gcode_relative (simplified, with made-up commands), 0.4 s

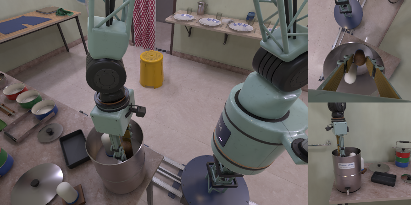R 563 145 252, 0 0 -100, 22 98 0, 54. Camera 457 473 799, -1 -72 -69, -100 1 0

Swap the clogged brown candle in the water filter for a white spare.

G91 G1 X0.4 Y0.0 Z0.0 A0.0 B0.0 C-34.8 S53.6
